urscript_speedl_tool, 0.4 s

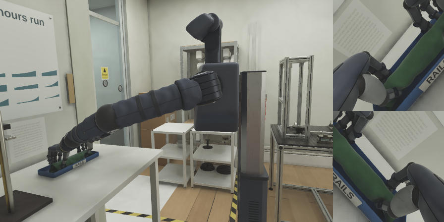R -474 381 1146, -34 93 16, -93 -35 7, 20, tips 23 23 125, 21 59 126, 9 56 127, -13 50 122, -28 50 109. L -535 381 1005, -34 93 15, 68 35 -64, 18, tips 23 -24 126, 21 -60 127, 3 -55 129, -13 -49 122, -28 -49 110. Base. Camera 421, -1 14 99, 100 4 0

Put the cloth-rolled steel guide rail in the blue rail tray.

speedl(in_tool([-0.001, 0.001, 0.003, 0.01, 0.02, -0.01]), a=5) # right
rq_move(242) # right
set_thumb([-0.001, 0.003, -0.002]) # right
set_index([0.000, 0.000, 0.000]) # right
set_middle([0.000, 0.000, 0.000]) # right
set_ring([0.000, 0.000, 0.000]) # right
set_little([0.000, 0.000, 0.000]) # right
speedl(in_tool([0.001, -0.001, 0.004, -0.03, 0.01, 0.00]), a=5) # left
rq_move(245) # left
set_thumb([0.000, 0.000, 0.000]) # left
set_index([0.000, 0.000, 0.000]) # left
set_middle([0.000, 0.000, 0.000]) # left
set_ring([0.000, 0.000, 0.000]) # left
set_little([0.000, 0.000, 0.000]) # left
set_base([0.000, 0.000, 0.000])
